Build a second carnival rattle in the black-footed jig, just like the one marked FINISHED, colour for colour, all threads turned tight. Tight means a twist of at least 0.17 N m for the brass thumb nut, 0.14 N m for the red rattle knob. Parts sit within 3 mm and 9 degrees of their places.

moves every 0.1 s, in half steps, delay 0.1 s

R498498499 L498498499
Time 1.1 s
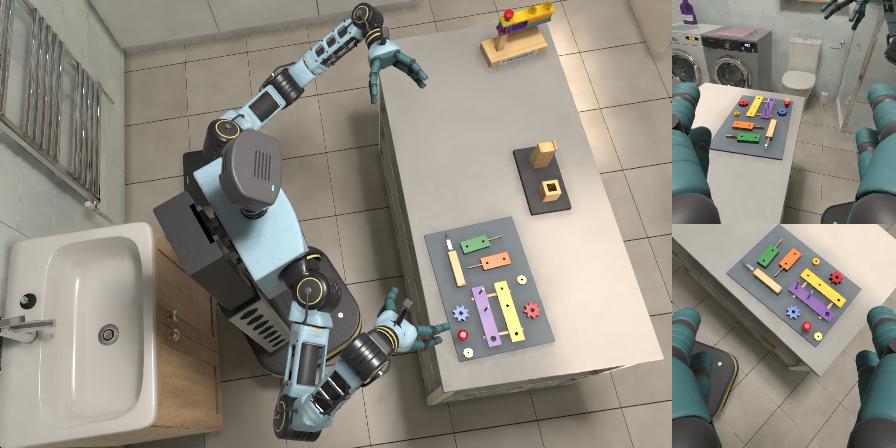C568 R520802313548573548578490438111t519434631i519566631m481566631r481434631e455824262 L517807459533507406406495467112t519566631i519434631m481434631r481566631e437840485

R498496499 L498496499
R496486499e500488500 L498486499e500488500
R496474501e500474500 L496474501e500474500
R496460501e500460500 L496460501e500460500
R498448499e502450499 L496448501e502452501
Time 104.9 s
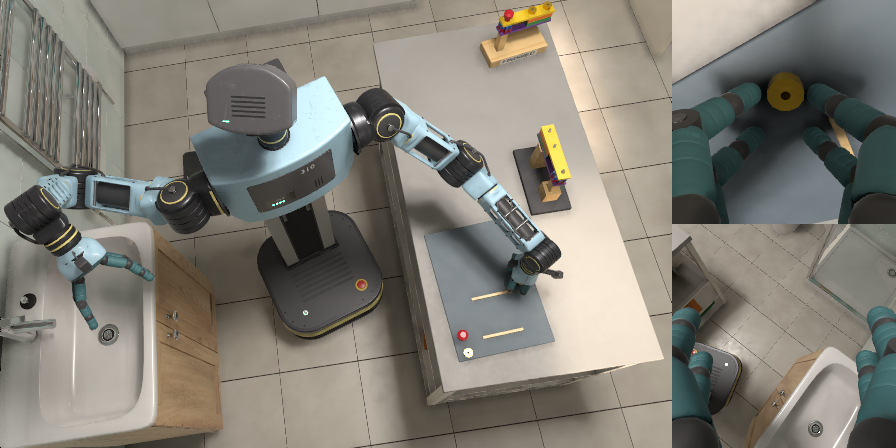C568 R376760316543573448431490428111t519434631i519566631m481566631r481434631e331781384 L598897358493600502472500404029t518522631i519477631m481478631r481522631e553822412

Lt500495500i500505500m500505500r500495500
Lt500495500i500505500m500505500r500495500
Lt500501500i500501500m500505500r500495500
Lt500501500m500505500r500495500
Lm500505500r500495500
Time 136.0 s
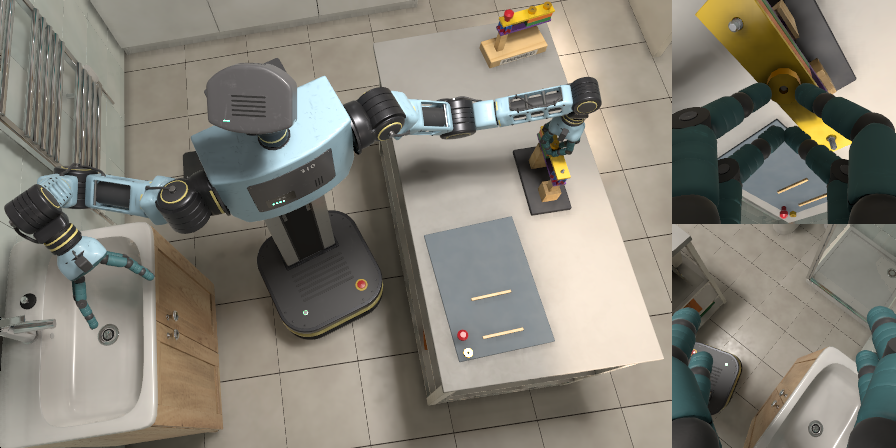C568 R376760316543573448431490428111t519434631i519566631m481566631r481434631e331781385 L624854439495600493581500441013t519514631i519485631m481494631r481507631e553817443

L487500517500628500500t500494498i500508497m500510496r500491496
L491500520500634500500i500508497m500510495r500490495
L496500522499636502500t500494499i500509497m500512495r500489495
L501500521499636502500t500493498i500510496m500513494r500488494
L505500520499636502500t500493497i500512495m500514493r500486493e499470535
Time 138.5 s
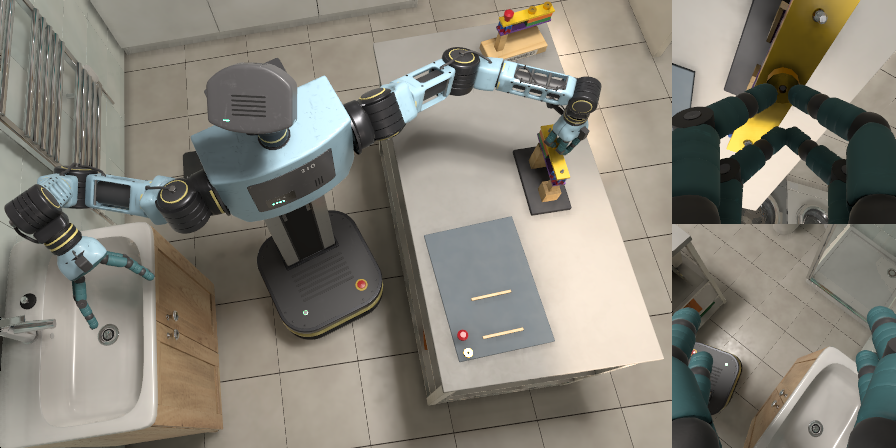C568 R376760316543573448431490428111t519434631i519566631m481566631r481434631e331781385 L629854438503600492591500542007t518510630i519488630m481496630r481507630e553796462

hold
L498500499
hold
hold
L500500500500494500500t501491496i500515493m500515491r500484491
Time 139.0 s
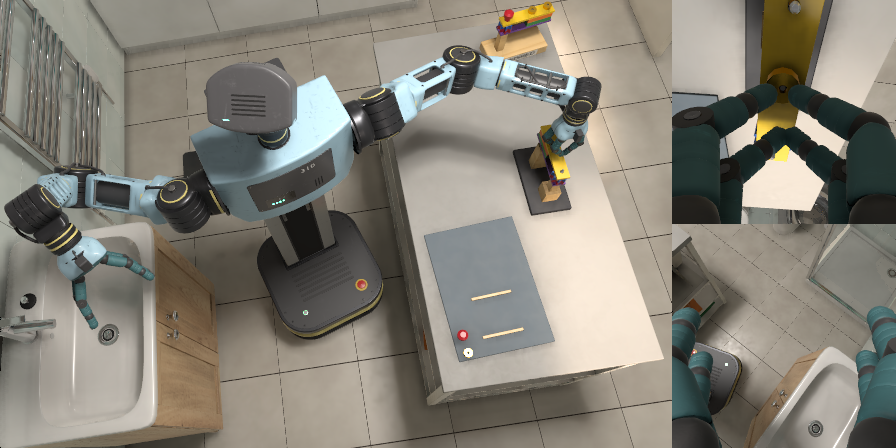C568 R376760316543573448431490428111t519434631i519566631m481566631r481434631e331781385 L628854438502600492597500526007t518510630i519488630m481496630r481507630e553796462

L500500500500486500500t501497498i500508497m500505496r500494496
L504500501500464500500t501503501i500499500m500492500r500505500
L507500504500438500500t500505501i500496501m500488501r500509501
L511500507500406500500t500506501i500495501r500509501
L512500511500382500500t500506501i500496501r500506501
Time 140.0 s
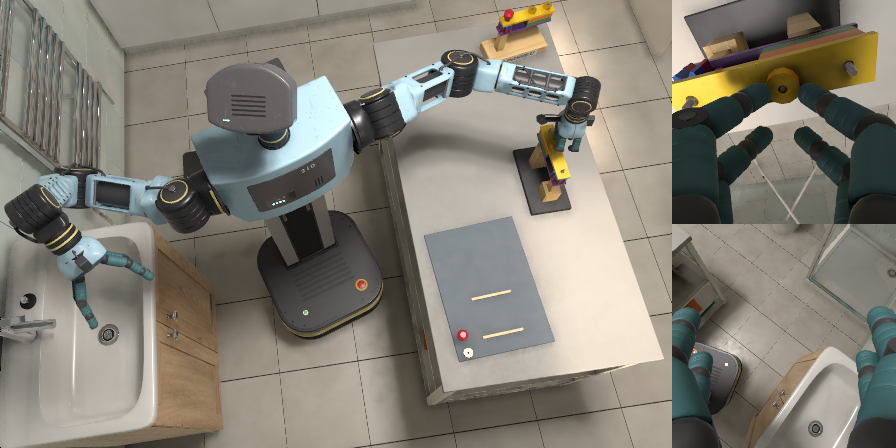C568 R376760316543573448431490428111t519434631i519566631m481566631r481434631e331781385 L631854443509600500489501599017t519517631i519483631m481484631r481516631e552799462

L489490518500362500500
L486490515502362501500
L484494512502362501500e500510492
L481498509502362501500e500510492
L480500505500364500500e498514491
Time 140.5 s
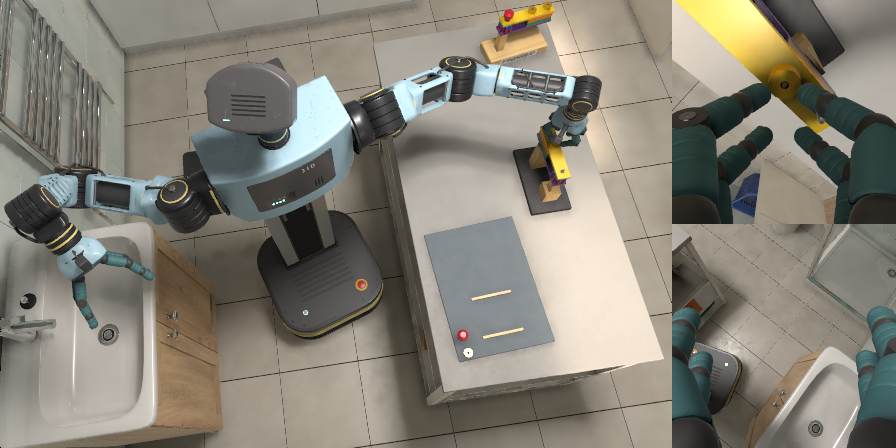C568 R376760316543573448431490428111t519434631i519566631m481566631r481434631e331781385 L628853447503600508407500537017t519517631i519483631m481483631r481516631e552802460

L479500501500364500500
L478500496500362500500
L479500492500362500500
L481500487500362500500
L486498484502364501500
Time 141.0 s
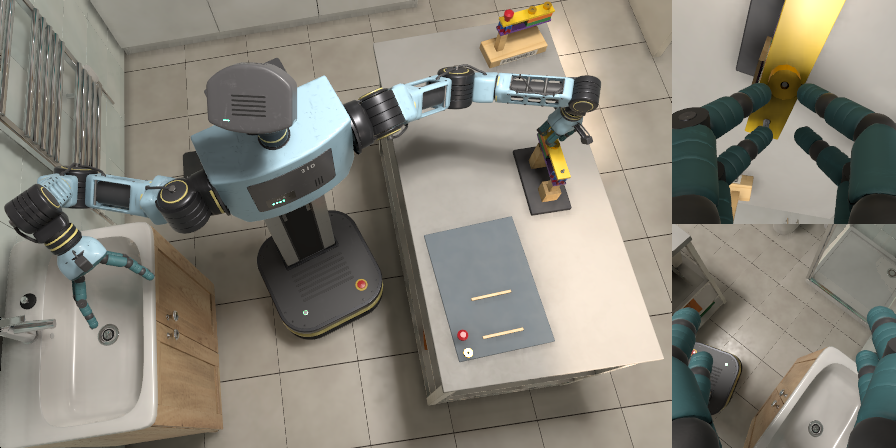C568 R376760316543573448431490428111t519434631i519566631m481566631r481434631e331781385 L624853446495600506424500435017t519517631i519483631m481483631r481516631e552808456

L489500480502364501500e502522476
L493504480502362501500e501522473
L495510478500362500500e499526471
L499510479500362500500
L505506481500364500500
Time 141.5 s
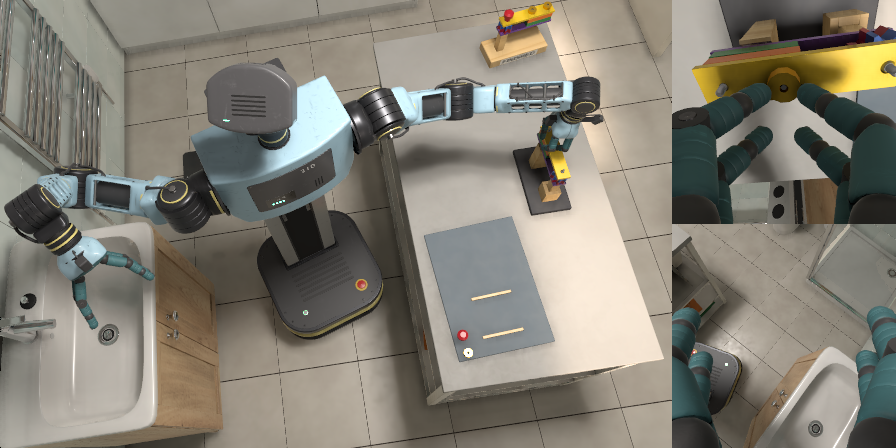C568 R376760316543573448431490428111t519434631i519566631m481566631r481434631e331781385 L622854442492600498522500402017t519517631i519483631m481483631r481516631e552813449

L509502482500364500500
L513500483502366501500
L512500487502388501500
L508500492502414501500i500501500e501508480
L505498495500450500500
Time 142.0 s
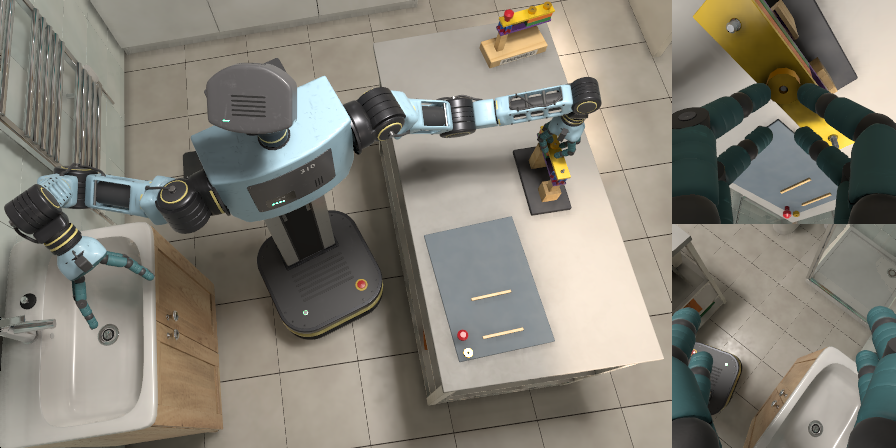C568 R376760316543573448431490428111t519434631i519566631m481566631r481434631e331781385 L625854438496600492592500460017t519517631i519483631m481483631r481516631e553818441

hold
L500500500
hold
hold
Lt500495500m500506500r500495500
L498498501500502500500
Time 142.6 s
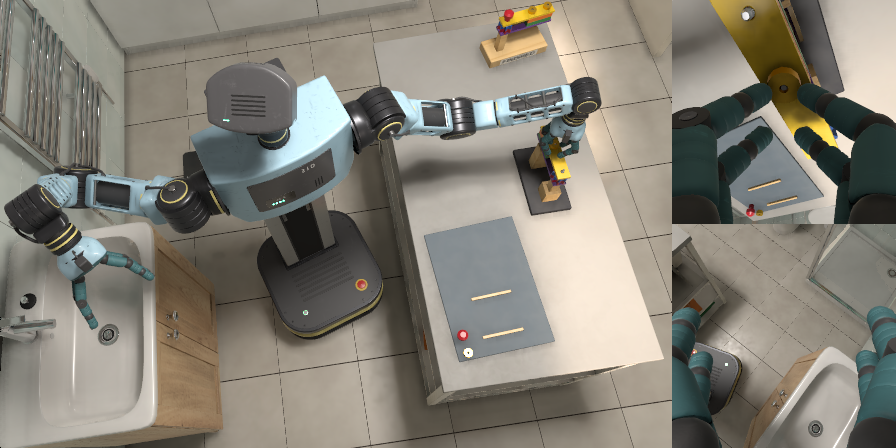C568 R376760316543573448431490428111t519434631i519566631m481566631r481434631e331781385 L625854438497600492595500469016t519516631i519484631m481485631r481515631e553818441

L498498501500504500500t500499500m500506500r500495500
Lt500501500m500506500r500495500
L498500501500506500500m500506500r500495500
L498500501500512500500m500506500r500495500
L495500503500532500500t500498499m500502499r500499499
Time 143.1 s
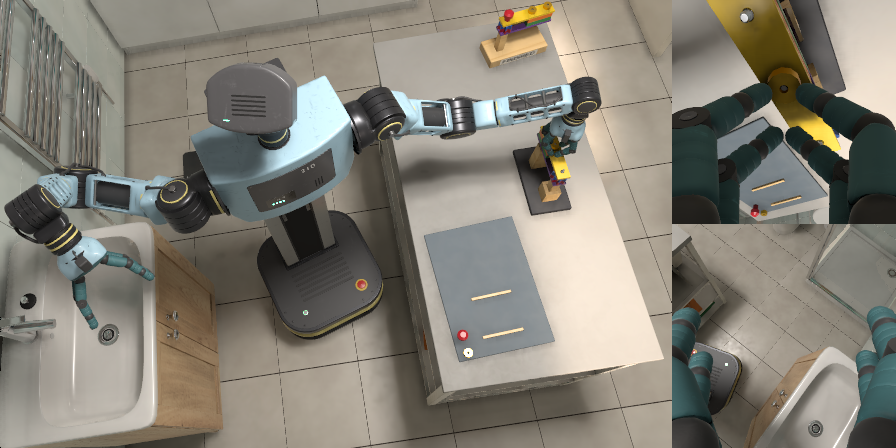C568 R376760316543573448431490428111t519434631i519566631m481566631r481434631e331781385 L625854438497600492594500465016t519516632i519484631m481493632r481508631e553817441

L491500504500556500500t500493497i500508497m500507496r500493496
L488498507500588500500m500508495
L487498511500614500500t500494498i500508497r500492496
L487500517500630500500t500496499i500507498m500508496r500491496
L491500520500636500500t500495498i500508497m500510495e495476542
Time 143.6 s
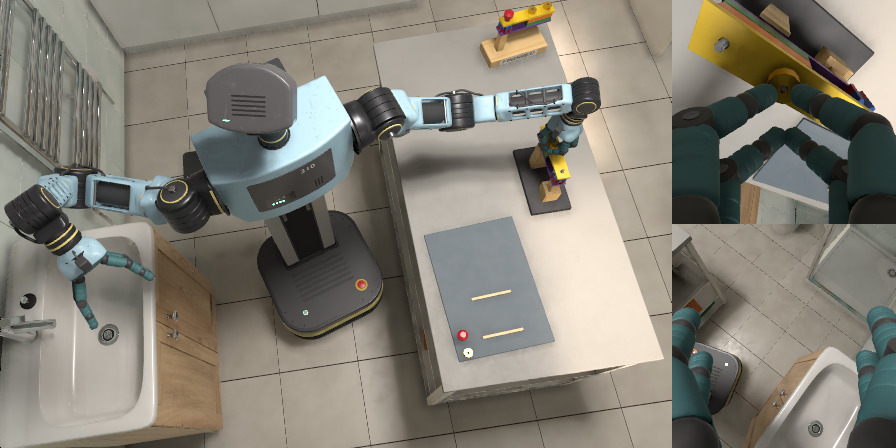C568 R376760316543573448431490428111t519434631i519566631m481566631r481434631e331781385 L623854440492600496549501413008t519512630i519488630m481495630r481507630e552815446

L494500521500636500500t500494498i500509497m500511495r500489495
L499500520498636499500t500493497i500510496m500512494r500488494
L503500519498636501500t500492497i500512495m500513493r500487494
L508500519499638502500t500491497i500513495m500514493r500486493
L512500518500638500500t500491496i500514494m500515492r500485492
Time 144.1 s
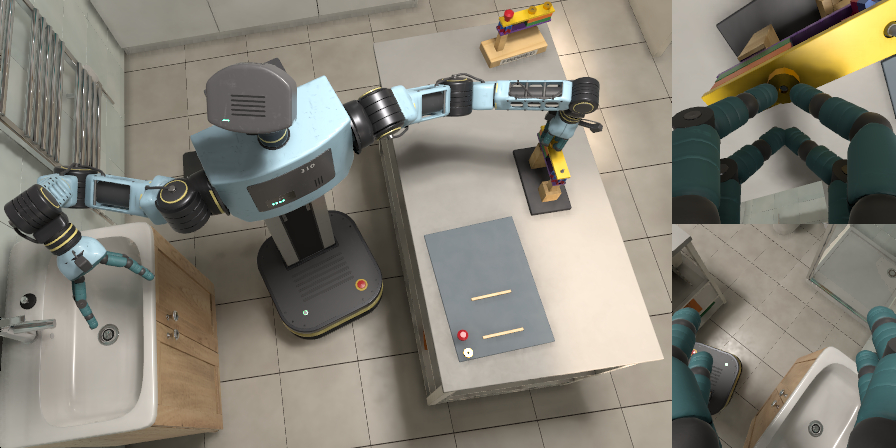C568 R376760316543573448431490428111t519434631i519566631m481566631r481434631e331781385 L623854445493600505446500416008t519512630i519488630m481495630r481506630e552809454

L515500514500638500500t500490496i500515493m500517491r500484492
L518500509500636500500i500516493e500472525
L519500505500636500500e501472521
L520500501500636500500e501474519
L519500497500638500500
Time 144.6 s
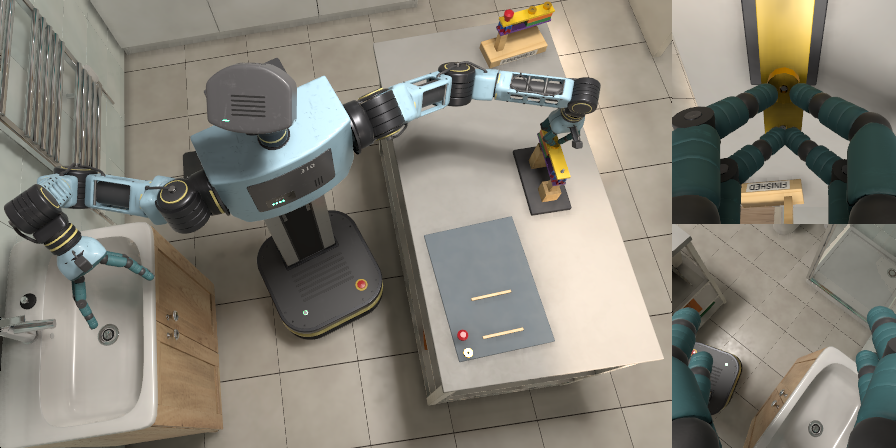C568 R376760316543573448431490428111t519434631i519566631m481566631r481434631e331781385 L627854447501600508400500507008t519511630i519488630m481496630r481506630e552803459

L519500492500638500500
L516500488500638500500
L514500485500636500500
L511500482500636500500
L507500481500636500500
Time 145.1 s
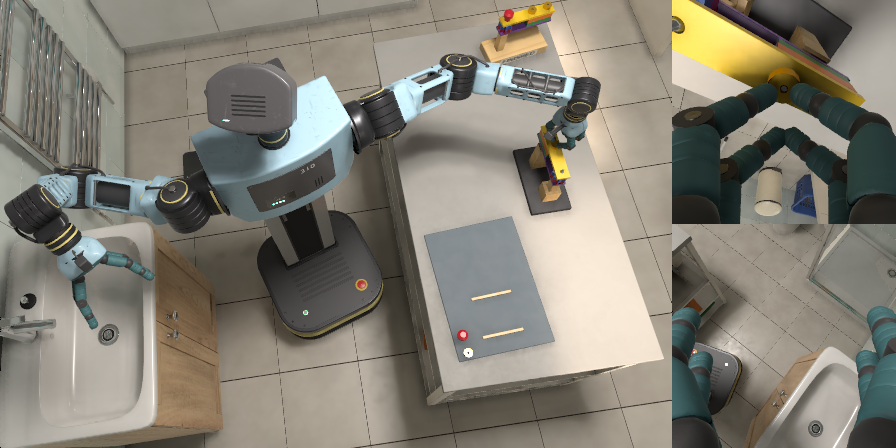C568 R376760316543573448431490428111t519434631i519566631m481566631r481434631e331781384 L631854444508600503460500591008t519512630i519488630m481496630r481506630e552800461

L501500480500638500500e502484507
L497500481500638500500e502484507
L492500481500638500500e500486506
L490502483500636500500e499490504
L485502486500634500500e501492502
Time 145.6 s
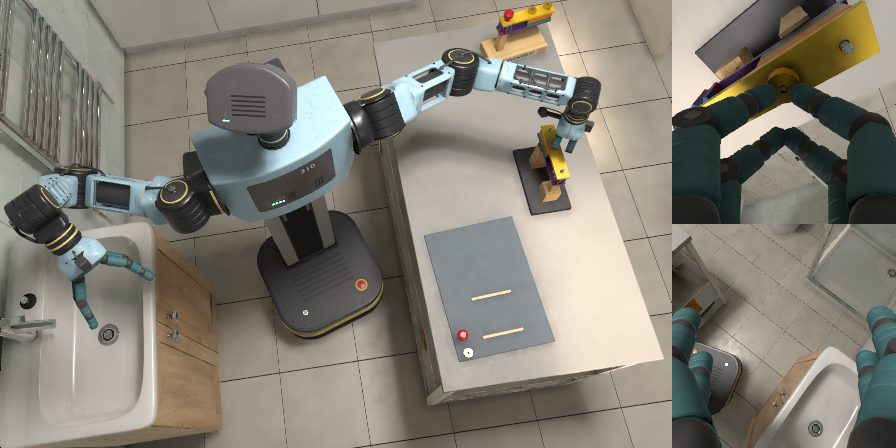C568 R376760316543573448431490428111t519434631i519566631m481566631r481434631e331781385 L630854440506600495562500579008t519511630i519488630m481496630r481506630e553797462

L484500490500616500500e501492502
L487500493500592500500e501492502
L491500496498556499500
hold
L498500499
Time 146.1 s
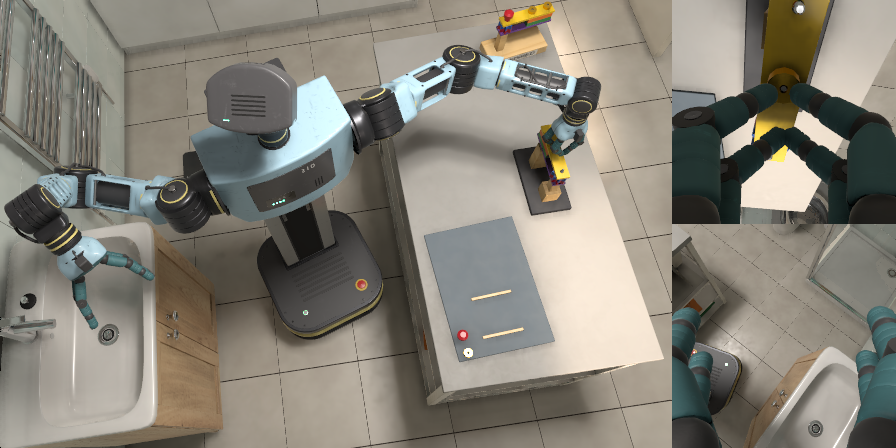C568 R376760316543573448431490428111t519434631i519566631m481566631r481434631e331781385 L628854438502600492596500527008t519511630i519488630m481496630r481506630e553796463

hold
hold
L500500500500494500500m500516491
L502500501500486500500t500493497i500511495m500510494r500489494
L504500501500464500500t500500499i500503499m500498499r500501499
L507500504500440500500t500504501i500497501m500489501r500509501
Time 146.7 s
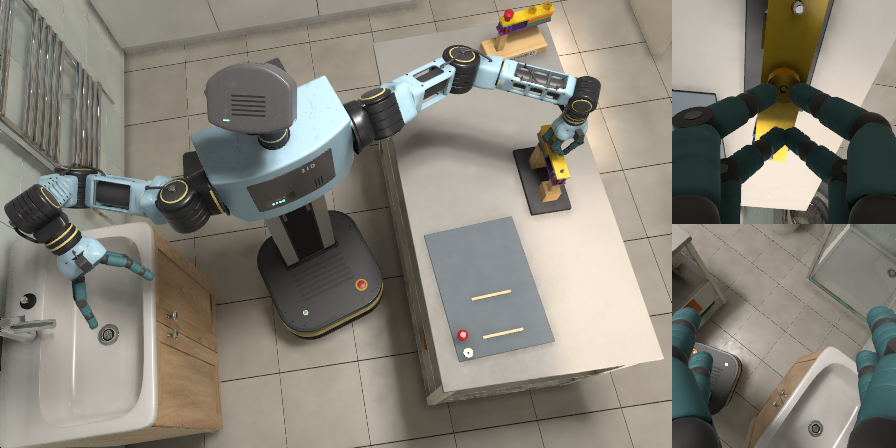C568 R376760316543573448431490428111t519434631i519566631m481566631r481434631e331781385 L628854438502600492595500532008t519512630i519488630m481495630r481506630e553796463

L511500507500408500500t500505501i500495501m500489501r500510501
L512500511500384500500t500505501
L511500513500370500500t500502501i500495501e499508498
L508500517500366500500i500499500e499508498
L506500518500364500500e499506498
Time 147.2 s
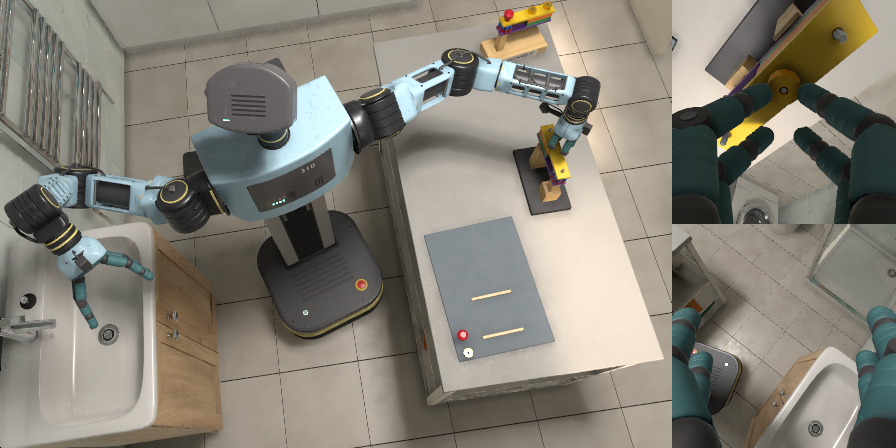C568 R376760316543573448431490428111t519434631i519566631m481566631r481434631e331781385 L631854441507600496543501590018t519517631i519483631m481484631r481516631e553798462

L499498518502364501500i500501500
L495492519502364501500
L491488518500364500500
L488490515501364498500
L484494512500366500500
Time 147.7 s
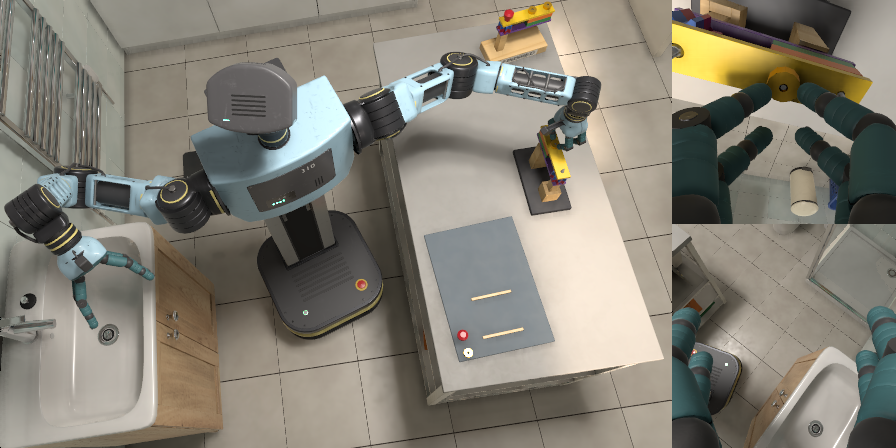C568 R376760316543573448431490428111t519434631i519566631m481566631r481434631e331781385 L630853445507600504441501581017t519517632i519484631m481483631r481517631e552801461

L481498509500366500500e502512492
L480500505500364500500e500512492
L479500501502364501500
L478498496502364501500
L479502492500364500500
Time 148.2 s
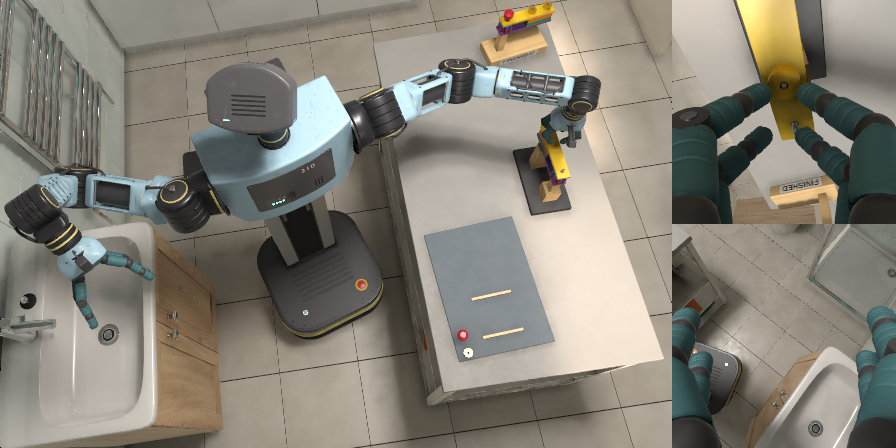C568 R376760316543573448431490428111t519434631i519566631m481566631r481434631e331781385 L626853447499600508401500487017t519517632i519484631m481483631r481517631e552804458

L482504489500368500500
L487508488500390500500
L490508489502416501500
L494506492502450501500e500506494
L497502497500478500500
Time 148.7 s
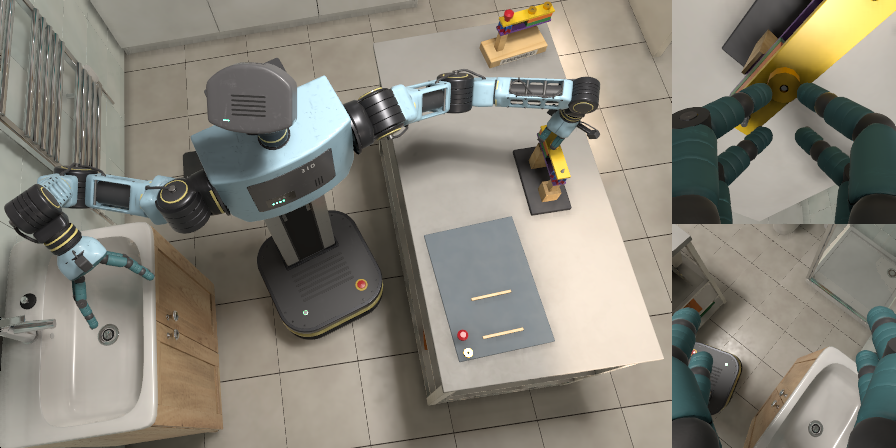C568 R376760316543573448431490428111t519434631i519566631m481566631r481434631e331781385 L623854445493600505446500416017t519517632i519484631m481483631r481517631e552809454

hold
hold
Lt500499499i500504500m500504500r500496500
L500500500500502500500
L500500500500504500500t500499500i500505500m500504500r500496500
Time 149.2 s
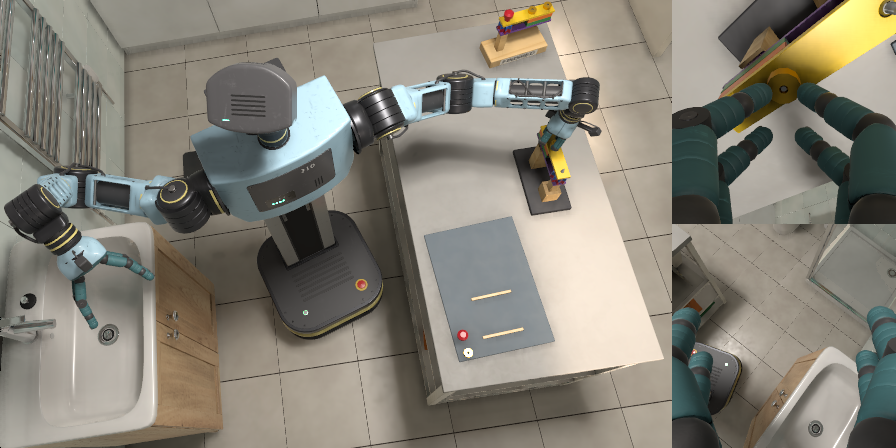C568 R376760316543573448431490428111t519434631i519566631m481566631r481434631e331781385 L623854445493600504450500413015t519516631i519485631m481485631r481515631e552809455

Li500505500m500505500r500496500
L498500499500506500500i500506500r500496500
L500502500500510500500t500500499i500506499m500505500r500496500
L501502502500522500500i500507499m500505500r500496500
L501502502500534500500i500507499m500505500r500496500
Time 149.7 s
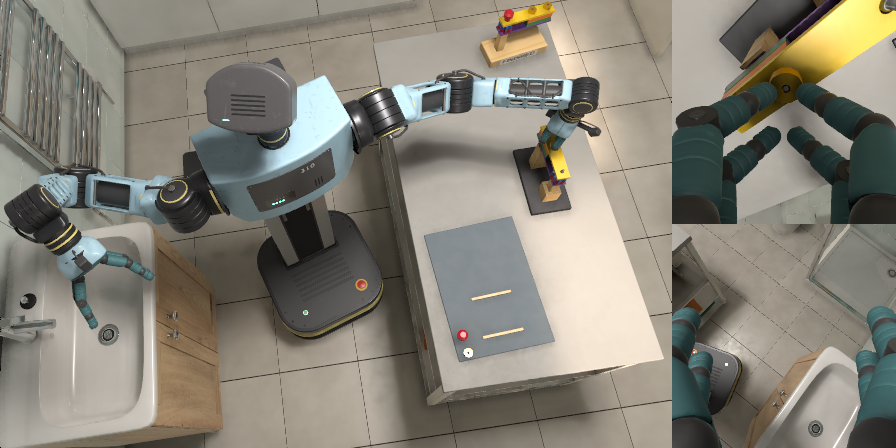C568 R376760316543573448431490428111t519434631i519566631m481566631r481434631e331781385 L623854445494600505445500416013t519516631i519488632m481491631r481509631e552809455

L501502502500540500500t500501500i500507499r500496500
L503502503499542502500t500498500i500508497m500505498r500495498
L504502501501544502500t500488496i500521489m500518490r500482490
L504502501501544502500t500480491i500530480m500529480r500472481
L504502501500544500500t500479489i500532477m500531477r500469478
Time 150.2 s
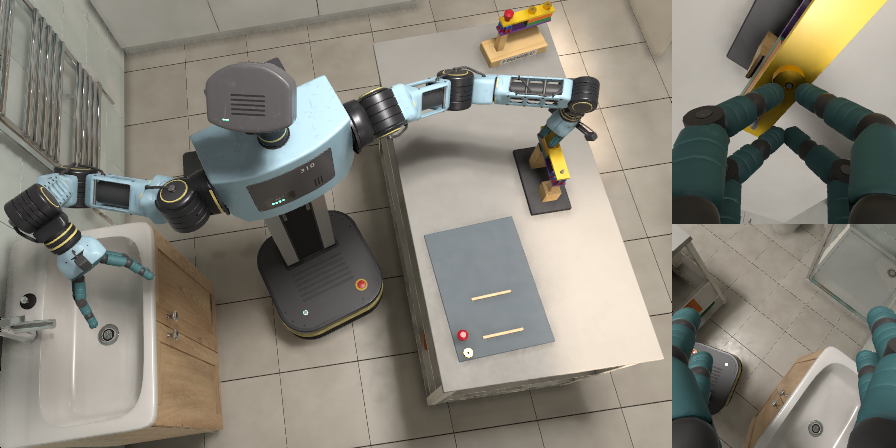C568 R376760316543573448431490428111t519434631i519566631m481566631r481434631e331781385 L624854447495600507422500437006t519514630i519492631m481495631r481506630e552807456

L504502499500542500500i500532478m500531478r500470479
L502502499500530500500
hold
hold
hold
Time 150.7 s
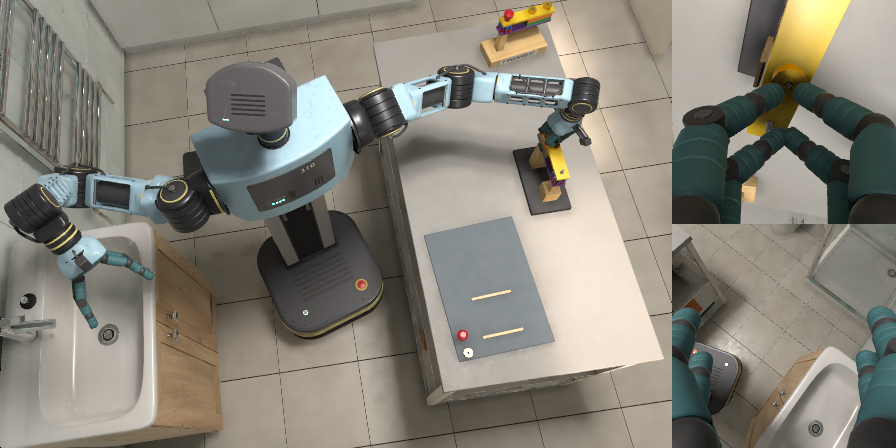C568 R376760316543573448431490428111t519434631i519566631m481566631r481434631e331781385 L625854447497600508410501456006t519514630i519492631m481496630r481505630e552806457

L501502498499516502500
L502502499499532502500
L504502499499542502500
L504502499500544500500
L504502499500546500500
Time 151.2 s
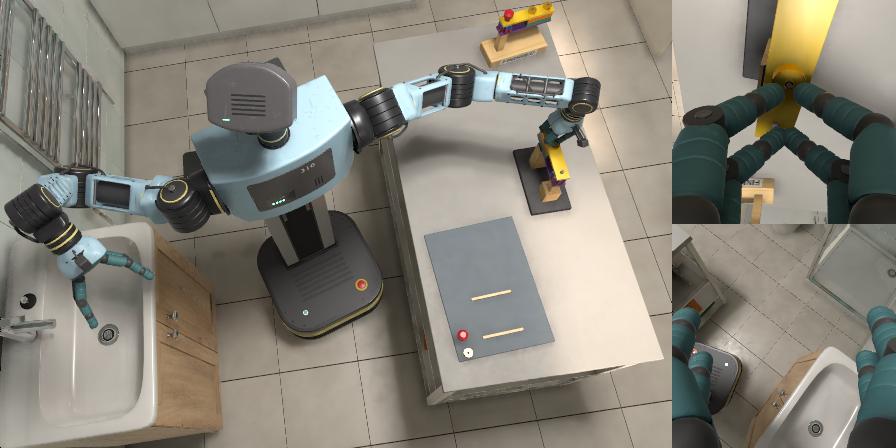C568 R376760316543573448431490428111t519434631i519566631m481566631r481434631e331781385 L626854447498600509404501473006t519514630i519492631m481496630r481505630e552805458

L504502499499546502500
L504502499499546502500
L502502499499544502500
L502502499499544502500e500490508
L502502499499546502500
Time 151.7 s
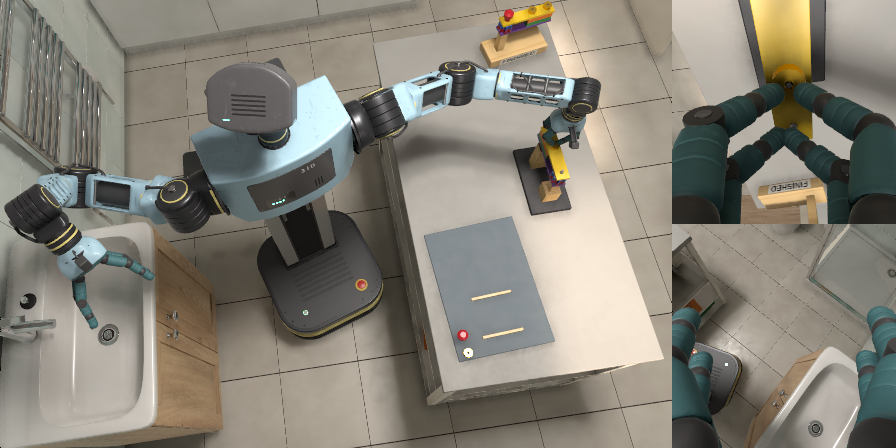C568 R376760316543573448431490428111t519434631i519566631m481566631r481434631e331781385 L627854447501600508400501507006t520514630i519492631m481496630r481505630e552803459

L502502499500546500500
L502502499500546500500
L502502499499546502500
L502502499501544502500
L501502498501536502500
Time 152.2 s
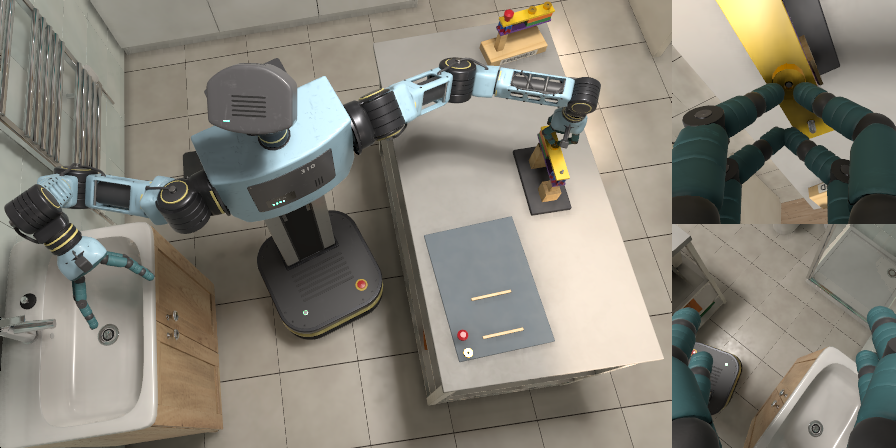C568 R376760316543573448431490428111t519434631i519566631m481566631r481434631e331781385 L629854447504600507408501540006t520514630i519492631m481496630r481505630e552802460

L498502499502526501500
L498502501500520500500
L498502501499518502500
L498498499500496500500
hold
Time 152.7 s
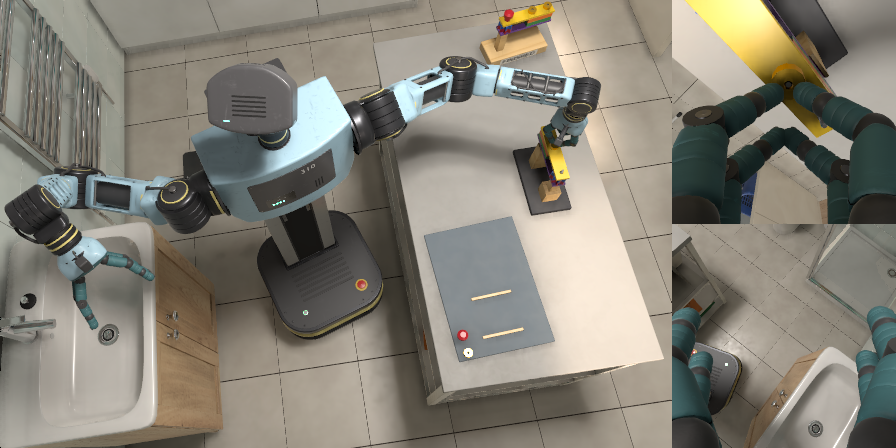C568 R376760316543573448431490428111t519434631i519566631m481566631r481434631e331781384 L630854446506600506416501555006t520514630i519492631m481496630r481505630e552802460

hold
hold
hold
L498498499500510500500
L501498498500518500500
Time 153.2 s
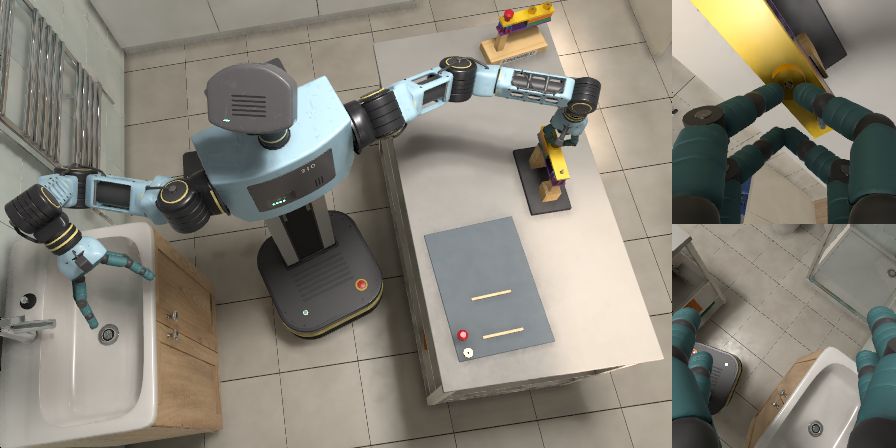C568 R376760316543573448431490428111t519434631i519566631m481566631r481434631e331781384 L630854446506600507414501551006t519514630i519492631m481496630r481505630e552802460

L501498498500520500500
L501498498500518500500
hold
hold
hold
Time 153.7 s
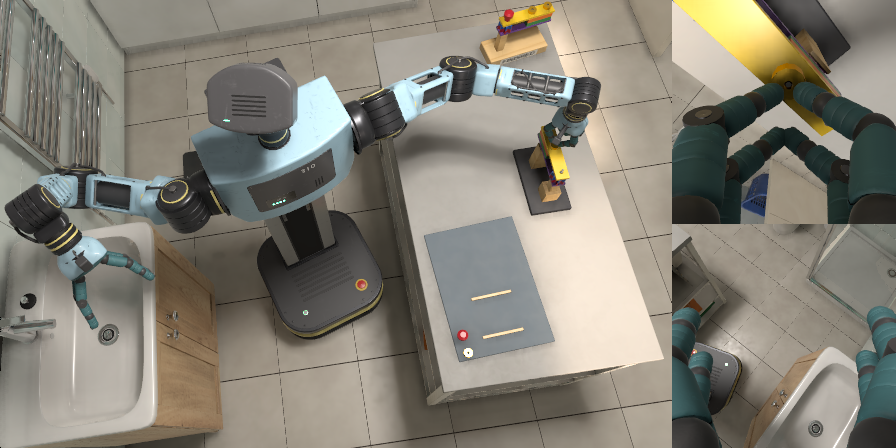C568 R376760316543573448431490428111t519434631i519566631m481566631r481434631e331781384 L630854446507600506420501561006t520514630i519492631m481496630r481505630e552802460

L498498499500512500500
L501498498500522500500
L501498496500530500500
L501498496502530501500
hold
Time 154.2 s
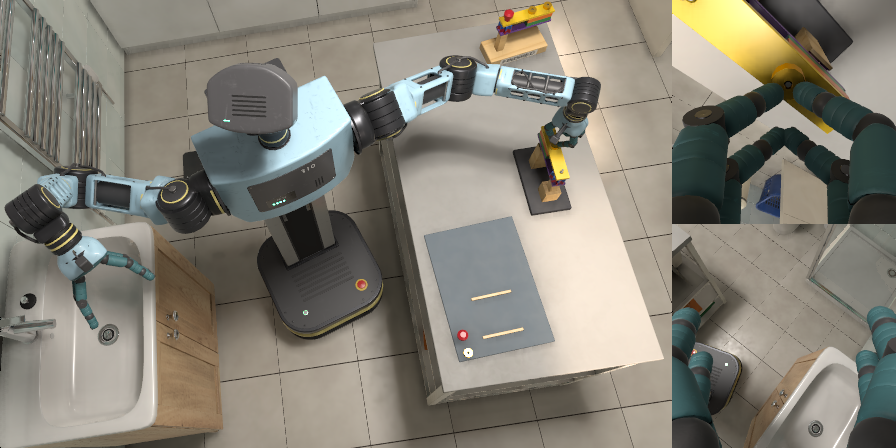C568 R376760316543573448431490428111t519434631i519566631m481566631r481434631e331781384 L631854446507600505429502570006t520514630i519492631m481496630r481505630e552801461

L498498499499510502500
hold
hold
hold
Lt499483492i500529481m500526482r500474483
Lt499495497i500511492m500508493r500491493
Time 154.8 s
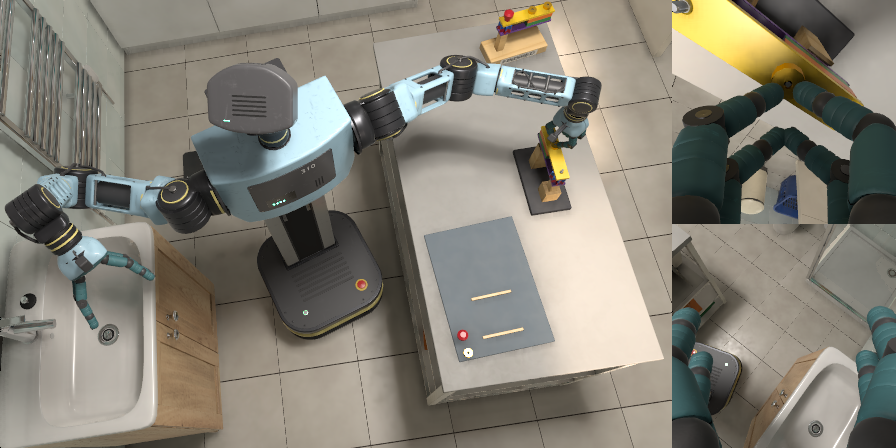C568 R376760316543573448431490428111t519434631i519566631m481566631r481434631e331781384 L631854445507600505433501574006t520514630i519492631m481496630r481505630e552801460

L498496499t499509501i500489499m500485500r500514500
L498490499t499514501i500481500m500477501r500522501
L496474499t499514502i500478501
L492464492500504500500t499507501i500487501
L468472463500512500500i500495500
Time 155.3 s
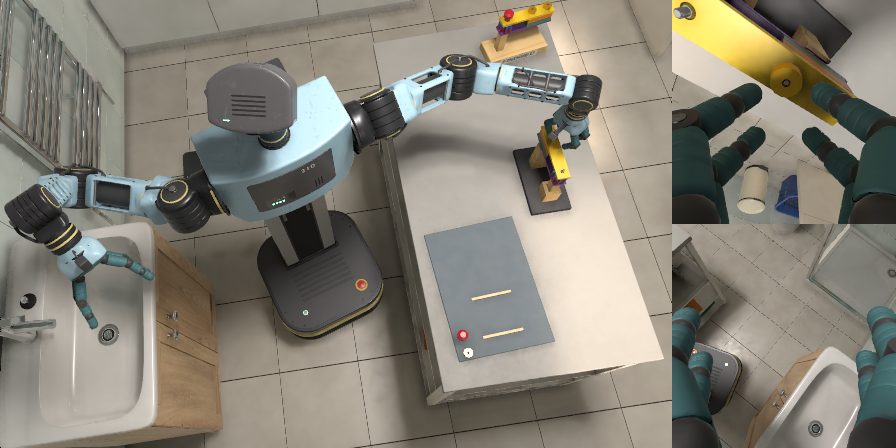C568 R376760316543573448431490428111t519434631i519566631m481566631r481434631e331781384 L630851445507600505434501575038t519528631i519473631m481474631r481525631e552800461

L439492432502522501500
L420510413502530501500e463524523
L411518404500532500500
L410524400499532502500
L413526397498532501500
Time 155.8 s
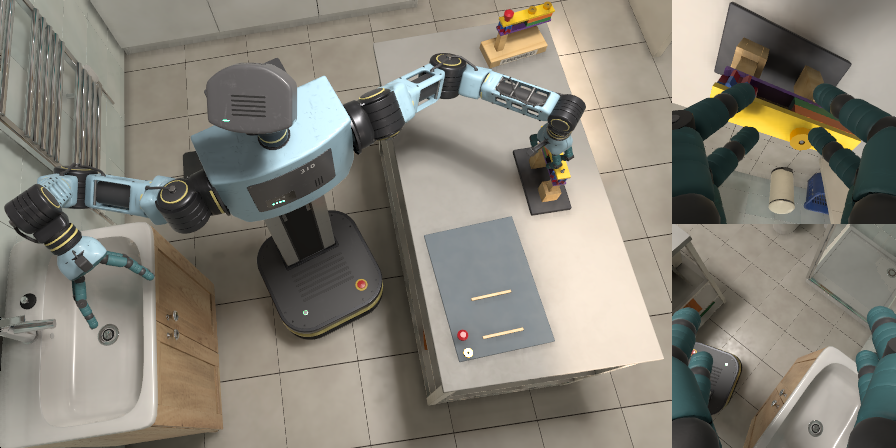C568 R376760316543573448431490429111t519434631i519566631m481566631r481434631e331781384 L614852427509599505451500587039t519528631i519472631m481473631r481527631e545805465

L418526394497534503500
L423526393497534503500
L426526389499534502500
L428526388499534502500e526494480
L431526387498534501500e537488470
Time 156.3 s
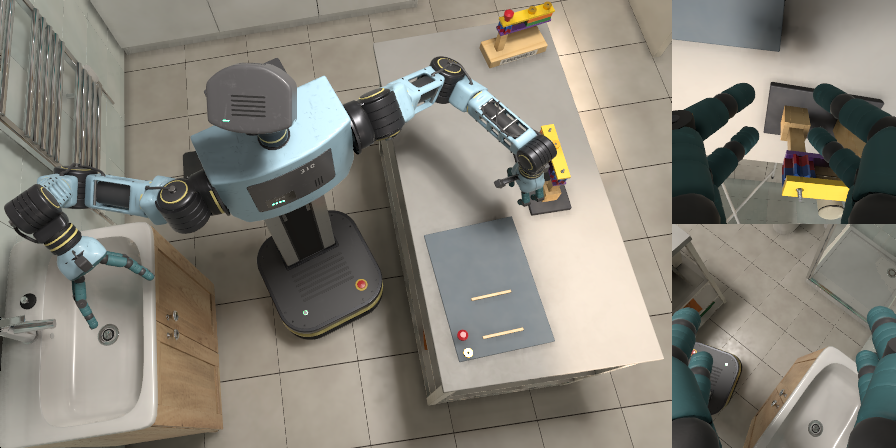C568 R376760316543573448431490429111t519434631i519566631m481566631r481434631e331781384 L597858403510599503475500597039t519528631i519472631m481472631r481527631e546807463

L433526385497534503500
L438526382498534501500
L441526379498534501500
L445526380498534501500e551494423
L449526381498534501500e533524414
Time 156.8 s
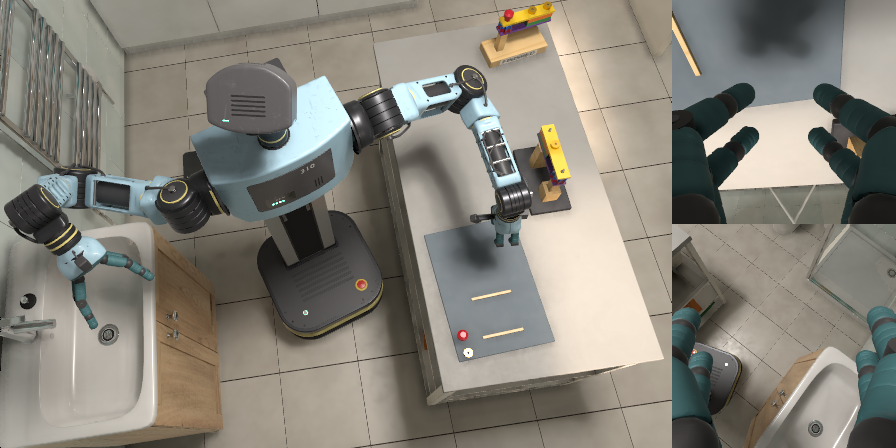C568 R376760316543573448431490429111t519434631i519566631m481566631r481434631e331781385 L582864376509600501501499600039t519528631i519472631m481472631r481527631e559803449

L453524380498534501500e511554404
L456524375496534501500
L459524371498534501500
L460524370498534501500
L462524370498534499500
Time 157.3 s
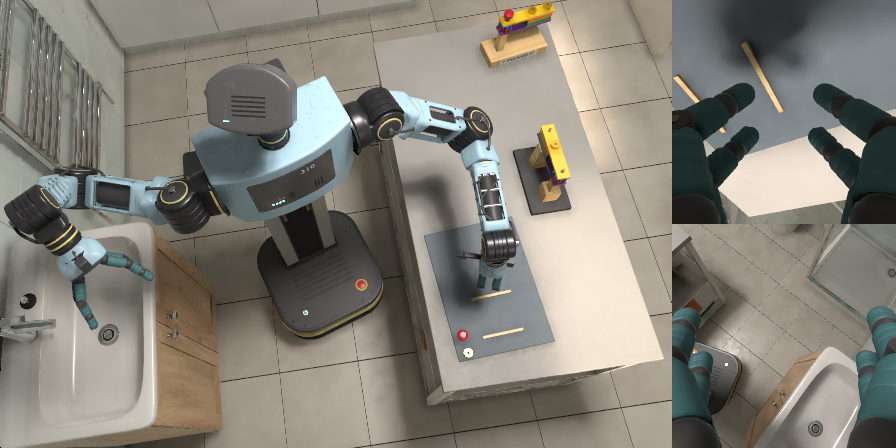C568 R376760316543573448431490429111t519434631i519566631m481566631r481434631e331781384 L573870349508600499527499596040t519528631i519472631m481472631r481527631e558816425

L466524371496534499500
L472522371496534499500
L476522370496534499500
L481522369499534498500
L482522373499532498500
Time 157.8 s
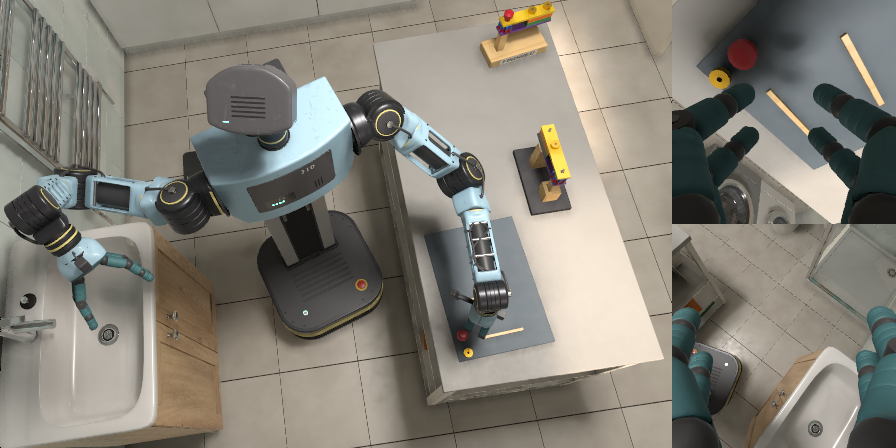C568 R376760316543573448431490429111t519434631i519566631m481566631r481434631e331781384 L567876319506600497551500586040t519528631i519472631m481472631r481527631e551819396

L484518396497528497500
L488516427497520497500
L494510459
hold
hold
